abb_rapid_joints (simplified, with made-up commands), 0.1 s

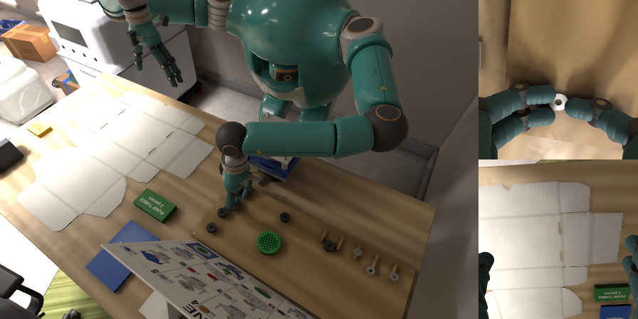R joints 116 77 -43 114 112 -115 -19, 438 -220 957, 0 0 -100, 0 100 0, 126, tips 0 -75 146, 12 74 147, -12 74 147. L joints 112 56 -73 93 89 -88 -108, 561 124 743, 0 0 -100, 99 17 0, 7, tips 0 14 130, 12 -10 131, -12 -10 131. Torso joints 294. Base. Camera 882 392 1406, -51 -40 -77, -55 83 -7
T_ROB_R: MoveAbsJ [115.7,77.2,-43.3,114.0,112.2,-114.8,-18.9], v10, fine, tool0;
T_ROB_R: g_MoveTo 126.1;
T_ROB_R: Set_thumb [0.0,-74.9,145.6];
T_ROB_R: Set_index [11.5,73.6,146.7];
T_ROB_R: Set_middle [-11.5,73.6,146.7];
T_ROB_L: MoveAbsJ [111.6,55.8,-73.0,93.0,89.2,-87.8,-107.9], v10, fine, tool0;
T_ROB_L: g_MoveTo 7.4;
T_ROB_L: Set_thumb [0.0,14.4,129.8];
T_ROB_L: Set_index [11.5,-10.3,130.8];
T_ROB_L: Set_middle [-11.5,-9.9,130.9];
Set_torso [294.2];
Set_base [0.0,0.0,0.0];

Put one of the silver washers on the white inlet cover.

T_ROB_L: MoveAbsJ [111.5,55.8,-73.1,93.0,89.1,-87.7,-107.9], v10, fine, tool0;
T_ROB_L: g_MoveTo 6.0;
T_ROB_L: Set_thumb [0.0,12.4,127.8];
T_ROB_L: Set_index [11.5,-9.3,129.8];
T_ROB_L: Set_middle [-11.5,-8.9,129.9];
